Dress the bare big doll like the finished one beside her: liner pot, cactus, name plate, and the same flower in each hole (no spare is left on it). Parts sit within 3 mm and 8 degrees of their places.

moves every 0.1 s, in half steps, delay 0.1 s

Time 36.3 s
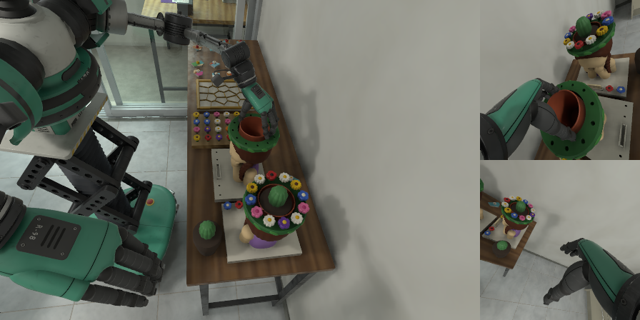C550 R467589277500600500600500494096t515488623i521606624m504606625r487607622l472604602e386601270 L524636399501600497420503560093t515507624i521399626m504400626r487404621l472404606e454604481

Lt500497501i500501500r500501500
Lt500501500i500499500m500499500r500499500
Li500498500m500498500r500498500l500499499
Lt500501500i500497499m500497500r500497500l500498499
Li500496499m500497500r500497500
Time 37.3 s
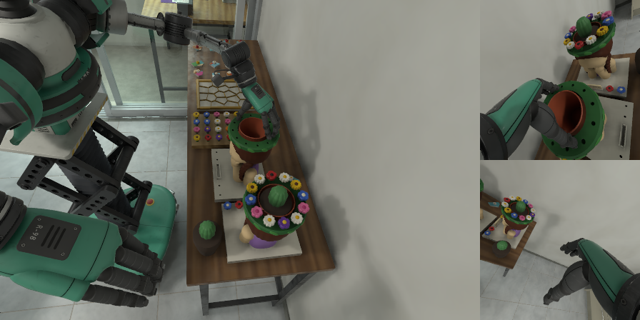C550 R467589277500600500600500494096t515488623i521606624m504606625r487607622l472604602e386601270 L525636399501600497420503560096t515518620i521392623m504389623r487388619l473396602e454604481

Lt502501500l499496497
L498498501l499498498
L498484501
L501470502t499500500
L500462500t498500500
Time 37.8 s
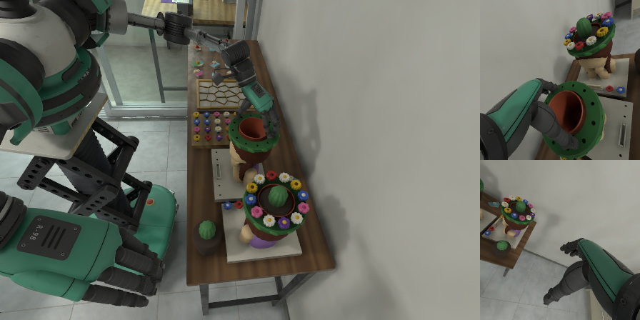C550 R467589277500600500600500494096t515488623i521606624m504606625r487607622l472604602e386601270 L524634399501600497420503560096t517518620i521391623m504388622r487387618l472392600e454604481

L500466500
L500478500
hold
hold
L486494489500502500500t500496502i500505502m500504502r500503502l500505503
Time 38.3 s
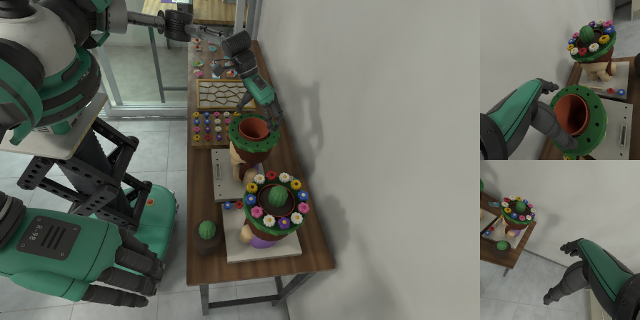C550 R467589277500600500600500494096t515488623i521606624m504606625r487607622l472604602e386601270 L525628399501600497420503560096t515518620i521391623m504388622r487387618l472392600e455601481

L471490474500506500500t500491504i500511503m500509503r500508503l500509505
L450486452500510500500t500488504i500514502m500513502r500512503l500510506
L439486437501514502500t500488502i500511500m500512501r500511502l500510504
L433488423501516502500t500492501i501506499m500511500r500511500l500505502
L435494418501518502500t499497500m500511500r500512500e515494460
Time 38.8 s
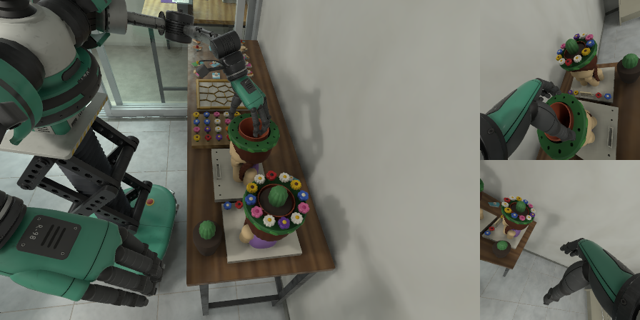C550 R467589277500600500600500494096t515488623i521606624m504606625r487607622l472604602e386601270 L514626389501600498425502566084t516505624i521408626m504402625r487400622l473407608e456601479

L438500411501518502500t499495500i500504500m500505500r500505500l500501501
L444504409500518500500t500495500m500504500r500505500
L449512407500518500500t500495500
L455516404500516500500i500499500m500501500
L461522403501512502500t500495500i500502500m500502500
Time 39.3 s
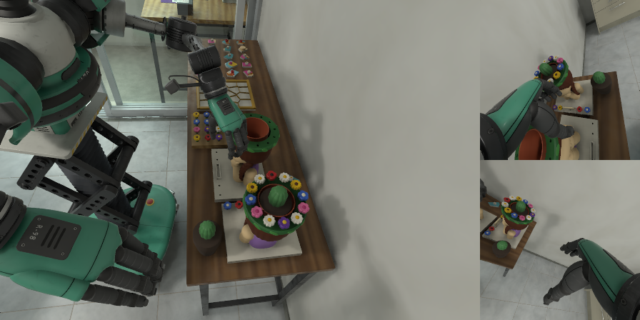C550 R467589277500600500600500494096t515488623i521606624m504606625r487607622l472604602e386601270 L499627366500600498436501577071t515498624i521412626m504411625r488411621l473410609e460601466

L467528403500510500500t500498500i500501500m500501500
L475536404500510500500t500497500i500502500m500501500e502502420
L482544405500508500500t500499500i500499500
L490550408500506500500t500499500
L494558413499506498500t500501500e491490425
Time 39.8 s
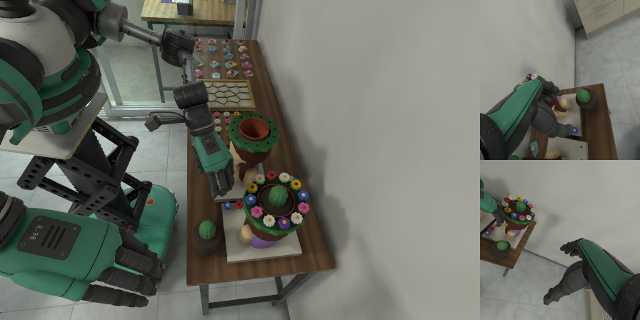C550 R467589277499600500600500494096t515488623i521606624m504606625r487607622l472604602e386601270 L492636341499600500443500582067t515494624i521412626m504412625r488411621l473410609e461602445

L501566425499504498500e493472435
L508568439e492470442
L510558463e490490458
L507542482497500499500e492506477
L505524496
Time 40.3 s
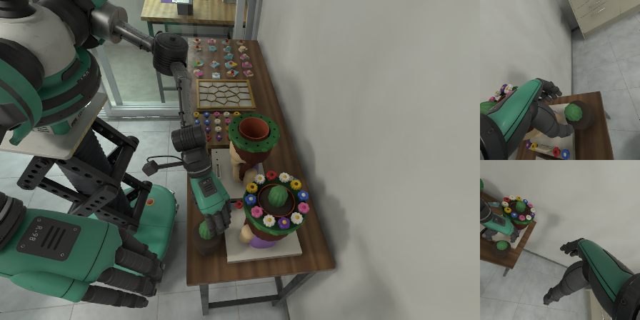C550 R467590277499600500600500494096t515488623i521606624m504606625r487607622l472604602e386601270 L493652325499600500445499584068t515495624i521412626m504412625r488411621l473410609e458599428

hold
hold
hold
L501512497
L503526497
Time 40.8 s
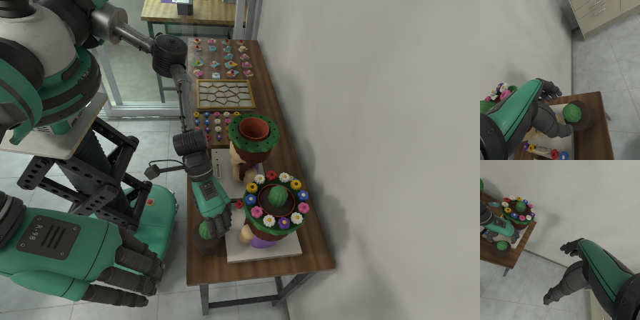C550 R467589277500600500600500494096t515488623i521606624m504606625r487607622l472604602e386601270 L493654325499600499445500584068t515495624i521412626m504412625r488411621l473410609e457600427

L503534497
L502534499
L500534500
L500532500
L500530500
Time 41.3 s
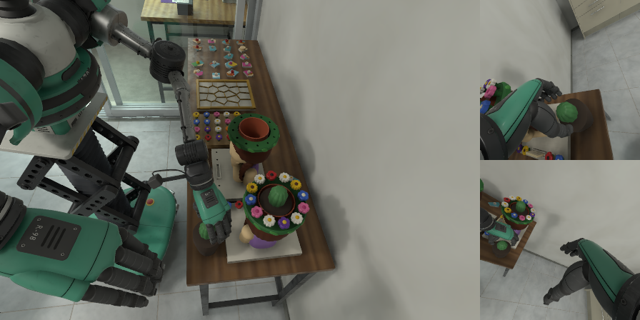C550 R467589277500600500600500494096t515488623i521606624m504606625r487607622l472604602e386601270 L494663324499600499445500584068t515495624i521412626m504412625r488411621l473410609e456604425

L500526500
L498516501
hold
hold
L500498500
hold
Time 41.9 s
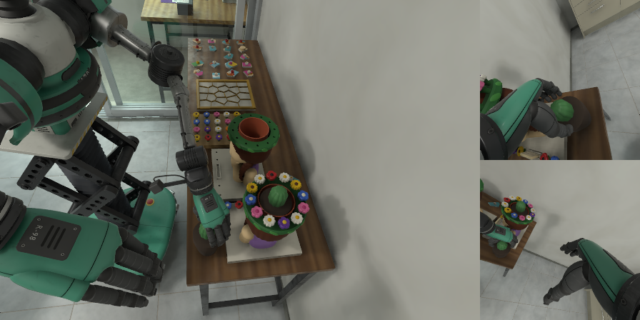C550 R467589277500600500600500494096t515488623i521606624m504606625r487607622l472604602e386601270 L493667324499600499445500584068t515495624i521412626m504412625r488411621l473410609e454606425

hold
hold
L500498500
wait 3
Lt500494500i500505500m500506500r500506500l499504500
Lt500489500i500511500m500511500r500511500l499510500
Lt500488500i500511500m500512500r500512500l500509500
Lt500489500i500512500m500512500r500512500l500506499
Lt500490500i500511500m500511500r500511500l500507499
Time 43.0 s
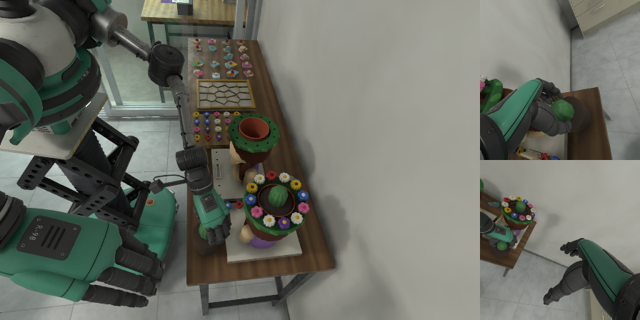C550 R467589277500600500600500494096t515488623i521606624m504606625r487607622l472604602e386601270 L494667324499600499445500584049t515486624i521421626m504422625r488421621l473420610e454606425

Lt500501500i500500499m500498500r500504500l500505500
Lt500497499i500499499m500497499
Lt501491498i500500499m500498499
Li500503500
L500498500t501490499i500507500m500504500r500502500l500502500
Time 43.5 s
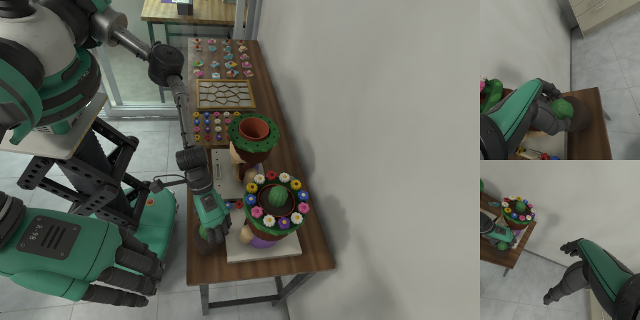C550 R467589277500600500600500494096t515488623i521606624m504606625r487607622l472604602e386601270 L493667324499600499445500584040t515481624i521426625m504426625r487429622l473426610e454606425

L500486500i500508499m500505500r500504500l500504500
L500468500t500491499i500508499
L500446500t500489498i500509498m500505499r500503500l500504500
L499430503m500505499r500502500e516464511
L500416515500498500500e521456523
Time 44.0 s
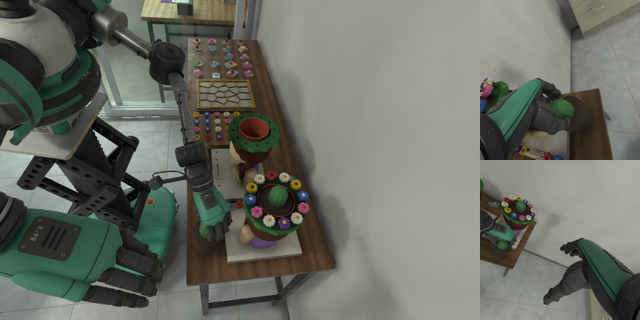C550 R467590277499600500600501494096t515488623i521606624m504606625r487607622l472604602e386601270 L494662324499600499445500584038t515480624i521427625m504427625r488433622l473430610e456604426

L499402531
L498396545500496500500
L500396555500494500500e524444557
L502400563501494502500e519442562
L504402568501494502500e514450561
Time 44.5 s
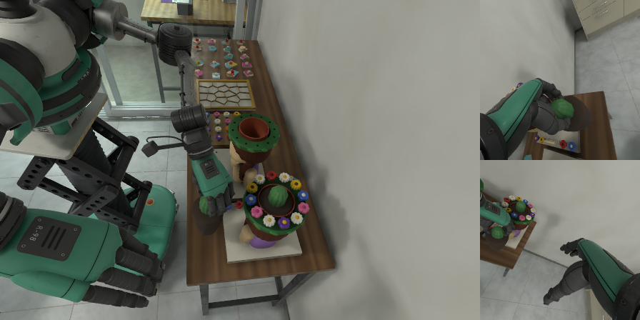C550 R467589277499600500600501494096t515488623i521606624m504606625r487607622l472604602e386601270 L493638332500600499443501582037t515480624i521428625m504428626r488434622l473432610e461593436

L507408574501492502500e510460561
L511412578501492502500e506462563
L517416582501492502500e502464563
L521418585500492500500e497468567
L527426589500490500500e494474566
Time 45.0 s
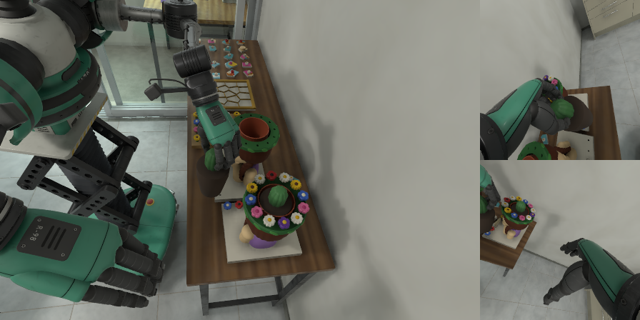C550 R467589277499600500600500494096t515488623i521606624m504606625r487607622l472604602e386601270 L496616351499600499438500578037t515480624i521428625m504428626r488434622l473432610e464582453

L530432592501490502500e491476563
L537440593501490502500e489476558
L544446594502490499500
L551460595502490499500
L560472594501492502500
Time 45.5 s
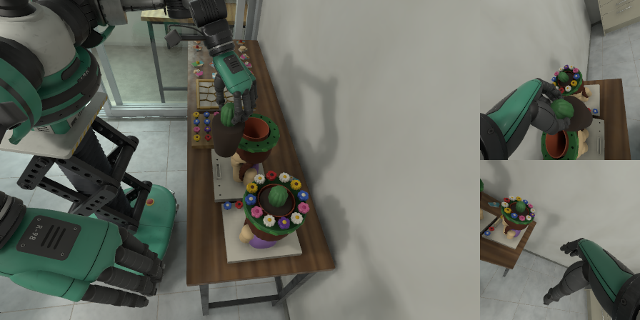C550 R467589277500600500600500494096t515488623i521606624m504606625r487607622l472604602e386601270 L504600374500600499431501573037t515480624i521428625m504428626r488434622l473432610e461576469

L566486589501492502500
L572502582500492500500
L565510567t502488498i499507499
L552514547500496500500
L530512524
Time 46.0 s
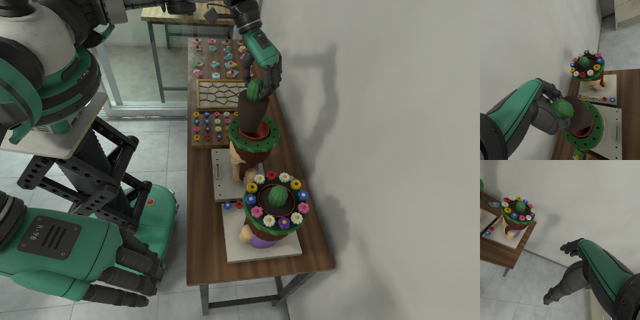C550 R467589277500600500600500494096t515488623i521606624m504606625r487607622l472604602e386601270 L521597395499600499427500568037t515480624i521428625m504428626r488434622l473432610e458578478

L512506508
hold
hold
L498496501
hold
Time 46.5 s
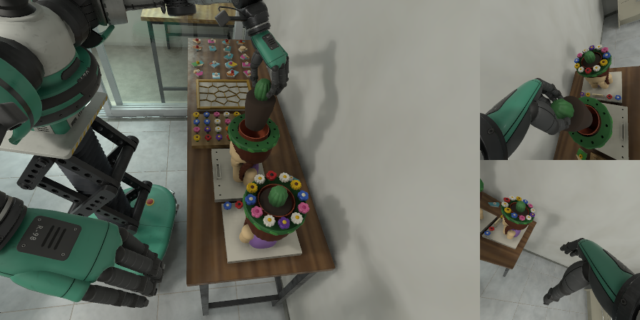C550 R467589277500600500600500494096t515488623i521606624m504606625r487607622l472604602e386601270 L525599398499600499426500567037t516480624i521428625m504428626r488434622l473432610e459579478

hold
hold
L498496501t500488498
hold
hold
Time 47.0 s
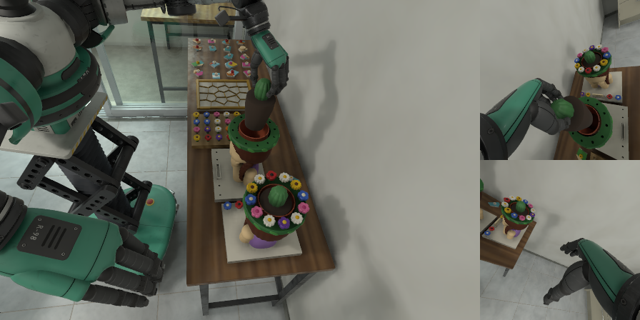C550 R467589277499600500600500494096t515488623i521606624m504606625r487607622l472604602e386601270 L525599399499600499426500567037t516480624i521428625m504428626r488434622l473432610e458579478

L496518502500500496500
L494540501501500493500e492514521
L493562503502500495500
L496568502502500495500
L498574501501500497500
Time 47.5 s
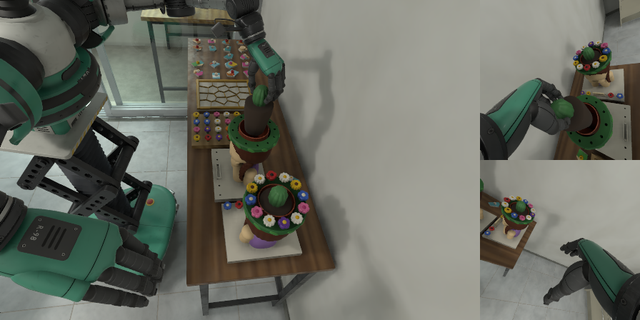C550 R467590277499600500600501494096t515488623i521606624m504606625r487607622l472604602e386601270 L524606399503600500426502567037t515480624i521428625m504428626r488434622l473432610e457581481

L497576499
L498572501
L498566501
L498548501
L498530501e497506503
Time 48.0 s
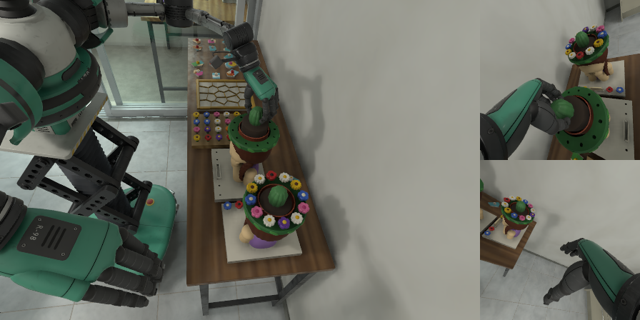C550 R467589277500600500600500494096t515488623i521606624m504606625r487607622l472604602e386601270 L524625399504600500426503567037t515480624i521428625m504428626r488434622l473432610e456590484

L500518500t499488498m501505498
L499514498
hold
hold
hold
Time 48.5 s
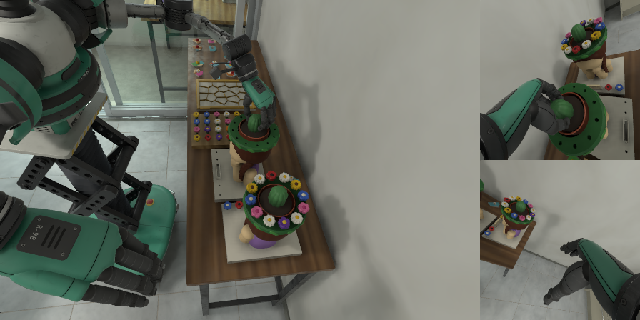C550 R467589277500600500600500494096t515488623i521606624m504606625r487607622l472604602e386601270 L524631399504600500426503567037t514480624i521428625m505428625r488434622l473432610e456592484

L500502500t501491499i500506499m500504499
Lt500497500i500502500m500501500
Lt500501500i500499500m500499500r500499500l500499500
Lt500501500i500498500m500498500r500498500l500498500
Lt500502500i500498500m500498500r500497500l500497500
Lt500502500i500498500m500498500r500497500l500497500
Lt500505500i500495500m500495500r500493500l500493500
Lt501509500i500490500m500490500r500487500l500483500
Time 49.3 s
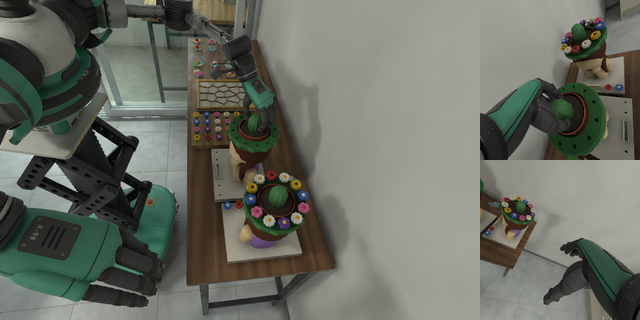C550 R467589277500600500600500494096t515488623i521606624m504606625r487607622l472604602e386601270 L524632399504600500426503567043t514483625i521425626m504425625r487431622l473429610e456592484

Lt501511500i500488500m500488500r500485500l500482499
Lr500486500
Lt500504500r500492500
hold
L498496501
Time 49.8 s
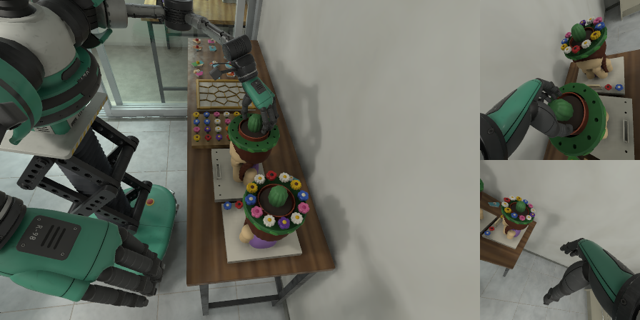C550 R467589277500600500600500494096t515488623i521606624m504606625r487607622l472604602e386601270 L524632399504600500426503567067t515495625i521412626m504412625r487412622l472410609e456592484

L498482501
L500468500
L500456500
L498454501
L498456501
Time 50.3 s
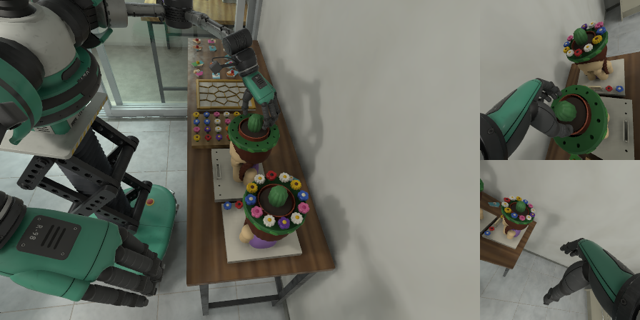C550 R467589277500600500600500494096t515488623i521606624m504606625r487607622l472604602e386601270 L524626399504600500426503567068t515495625i521412626m504412625r487411622l472410609e456590484

L500464500
L500478500
hold
hold
L500500500
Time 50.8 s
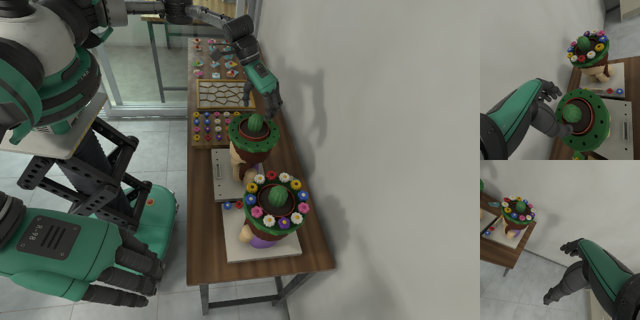C550 R467589277500600500600500494096t515488623i521606624m504606625r487607622l472604602e386601270 L524619399504600500426503567068t515495625i521412626m504412625r487411622l472410609e456587483

hold
hold
hold
L499502498
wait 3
Li500499500m500501500
Lt500504500i498494500m500512496r500507499l500501500
Lt500510500i496488500m500534480r501528490l502519502
Lt500514499i495485499m501539462r502546467l506543490
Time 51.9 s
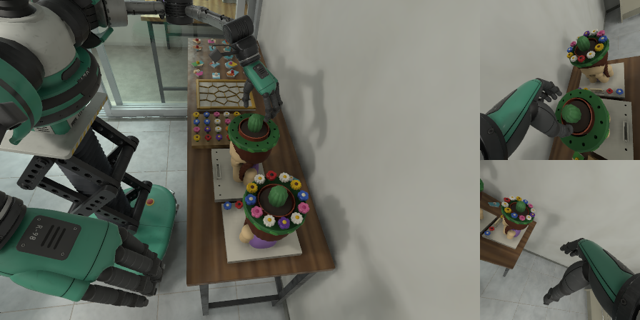C550 R467589277500600500600500494096t515488623i521606624m504606625r487607622l472604602e386601270 L524619399504600500426503567068t514496625i521410626m504416624r487413621l473410609e456587483

Lt501512498i496489498m502528460r502538453l507549464
Lt501507498r502518462l503529452
Ll500506464
Lm500501494l500498487
Lm500500495r500500495l501499496
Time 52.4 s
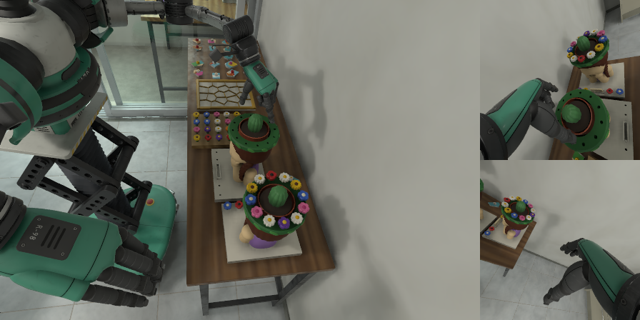C550 R467589277500600500600500494096t515488623i521606624m504606625r487607622l472604602e386601270 L524619399504600500426503567071t515512623i515394624m506457579r490460572l478462564e456587483

Lr500499495
Lr500500498
Lr500500498l500500499
Lr500500499
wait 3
L498484516502502499500t500494502i500502501
L496466535504506498500t500489502i500507502
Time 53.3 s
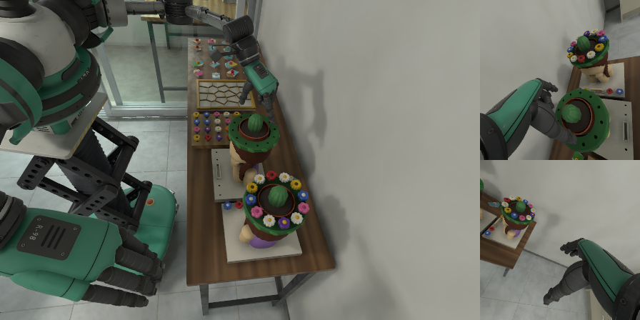C550 R467589277500600500600500494096t515488623i521606624m504606625r487607622l472604602e386601270 L524619399504600500426503567071t515512623i515394624m506457575r490460566l479461560e456587483

L494452560505510496500i500511501
L488456582507514492500i500512500e471480552
L487478598509518491500t500497499i500507499e456490568
L485506603509522491500t500497500
L483542595510524489500t500499500i500502500
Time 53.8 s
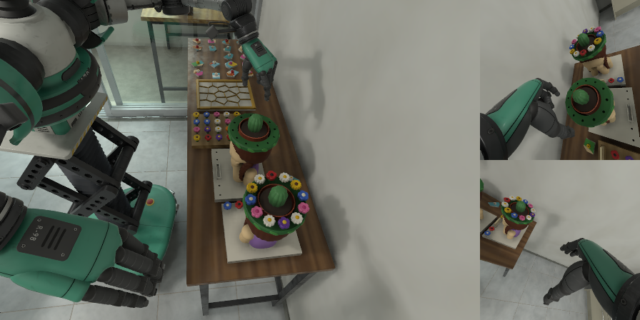C550 R467590277499600500600500494096t515488623i521606624m504606625r487607622l472604602e386601270 L522611415509599505433503574053t515501625i515409625m506457575r490460566l479461560e450584494

L485568584512524488500t500498500i500500501
L485588570511524486500i500499500
L486596557511526486500i500499500
L486604548511526484500
L489606540509526485500
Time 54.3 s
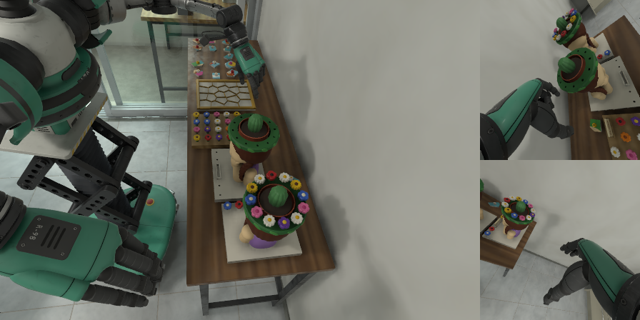C550 R467589277500600500600500494096t515488623i521606624m504606625r487607622l472604602e386601270 L519628435523597511451502587050t516498624i515409625m506457575r490460566l479461560e437591508

L491608533508526483500e467522519
L490610526508526483500e473520514
L491612524506526484500
L491612519504524485500
L493608514504520485500
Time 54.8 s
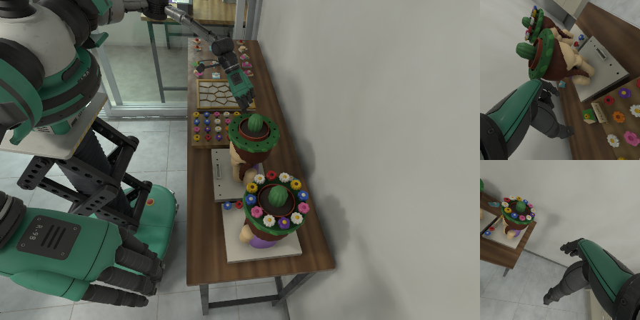C550 R467589277500600500600500494096t515488623i521606624m504606625r487607622l472604602e386601270 L517656443539592510472501596050t516497624i515409625m506457575r490460566l479461560e429598512

L495602509503518488500
L496580506502514490500
L499556503501508493500
L498528501
hold
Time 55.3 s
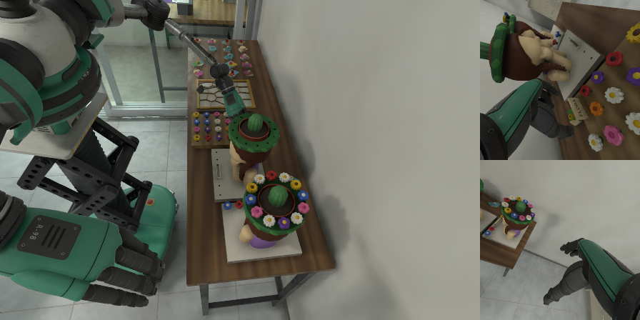C550 R467589277500600500600500494096t515488623i521606624m504606625r487607622l472604602e386601270 L517678446549587506486501599050t516497624i515409625m506457575r490460566l479461560e428606511

hold
hold
hold
hold
L502514499
L504530498500502500500
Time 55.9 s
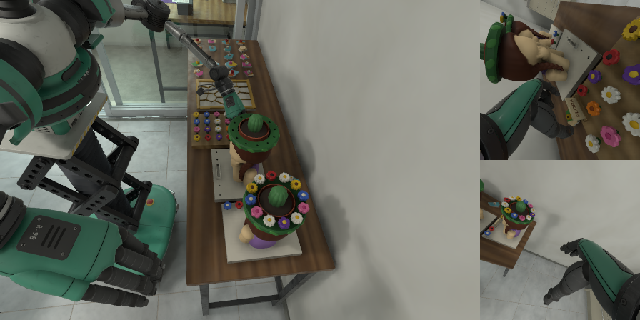C550 R467589277500600500600500494096t515488623i521606624m504606625r487607622l472604602e386601270 L517679446549587506486501599050t516497624i515409625m506457575r490460566l479461560e428606510

L501538497
L500532500
L498520501
hold
L500500500
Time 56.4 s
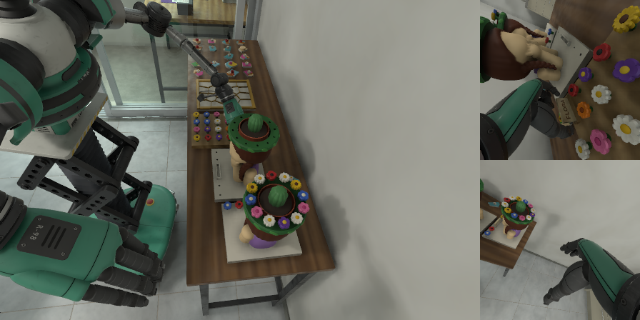C550 R467589277500600500600500494096t515488623i521606624m504606625r487607622l472604602e386601270 L517687445549587506487501599050t516497624i515409625m506457575r490460566l479461560e429610508

hold
Lt500497500i500503500
Lt500491500i500508500
Lt500498500i500501500
Lt500494500i500505500m500500499r500500499l500500499
Lt500499500i500502500m501500500r500499500l500499500
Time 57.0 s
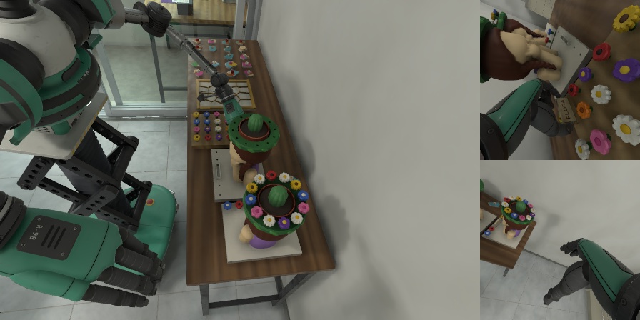C550 R467589277500600500600500494096t515488623i521606624m504606625r487607622l472604602e386601270 L517687445549587506487501599042t516492624i515413625m506457574r490460566l479461560e429610508

Lt500496500i500505500m501500500l500500501
Lt500496500i500505500m500500501l500500501
Lm499500500
Ll500500499
Lt500491499i501509499m500500497r500500497l500500497
Lt500485499i501514499l501500497
Lm500500497r500500497
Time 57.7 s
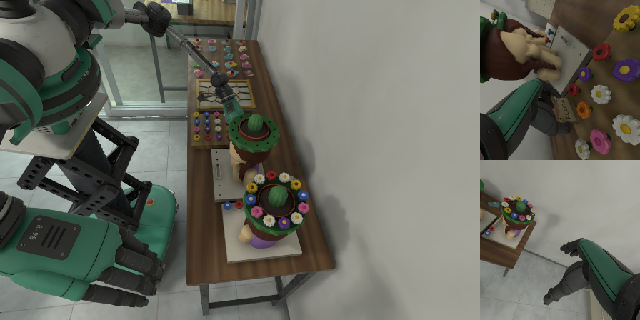C550 R467589277500600500600500494096t515488623i521606624m504606625r487607622l472604602e386601270 L517687445549587506487501599037t515489624i515418625m506456574r490459566l478461559e429610508

Lt501484498i501515498m500500497r500500497l501499497
L500498500i501516498m500500497
L500494500m500500497r500500497l500500498
L500478500m500500497r500500497l500500498e502482505
L499460498e500476511
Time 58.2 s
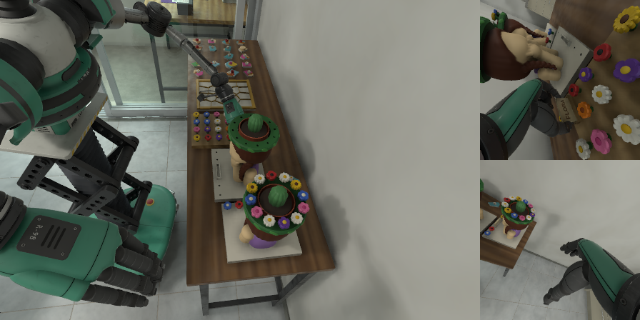C550 R467589277500600500600500494096t515488623i521606624m504606625r487607622l472604602e386601270 L517686445549587506487501599036t515488624i515419625m506456568r490459560l479460554e429610508

L492446493m500500497r500499497l500499498
L478446481501500502500
L458448460503500501500m500500497l500499498
L439458437m500499498r499499499
L432470421504500500500
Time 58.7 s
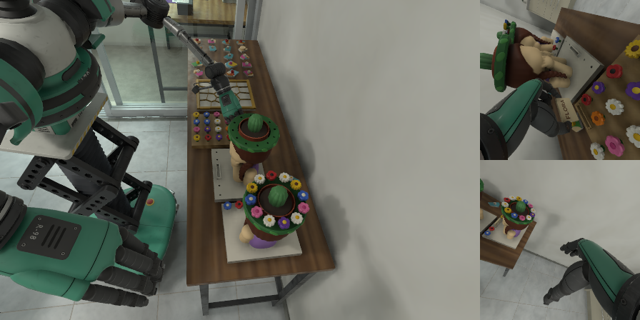C550 R467589277499600500600501494096t515488623i521606624m504606625r487607622l472604602e386601270 L511674440549587507487500599036t515488624i515419625m506456564r491459557l479459551e427603512

L431480415
L436492406504500500500
L443504403
L457516399505500502500
L471526397
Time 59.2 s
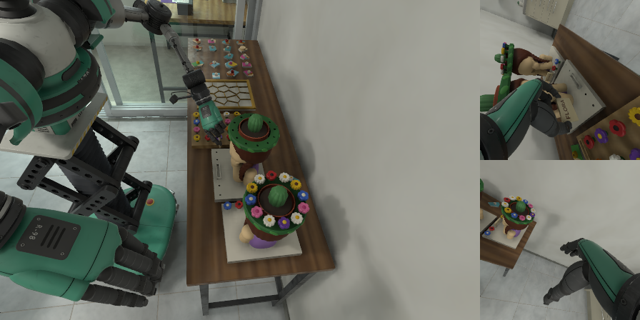C550 R467589277500600500600500494096t515488623i521606624m504606625r487607622l472604602e386601270 L495671417549587510487496599036t515488624i515419625m506455563r490458557l478459551e429608509

L493536402503500501500
L512544414503500501500
L521540438e533530437
L522530462502500499500e522514457
L515514485
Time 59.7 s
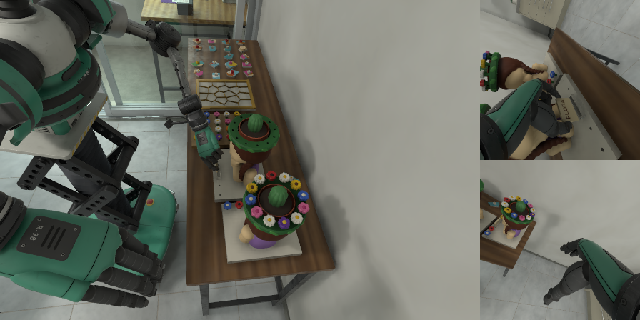C550 R467589277500600500600500494096t515488623i521606624m504606625r487607622l472604602e386601270 L496680396547587513486493599036t515488624i515419625m506455563r490458557l478459551e439620492

L505506496
hold
hold
hold
L500504500
L501508502501502502500
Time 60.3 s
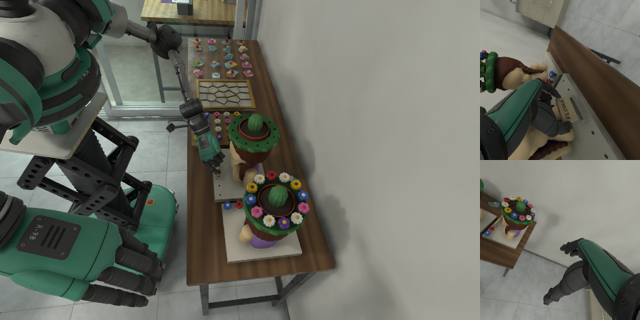C550 R467589277500600500600500494096t515488623i521606624m504606625r487607622l472604602e386601270 L497682395548587513486493599036t515488624i515419625m506455563r490458557l478459551e441621489

L501510502
L500508500
L498508496
L498506496
L500506500497500499500
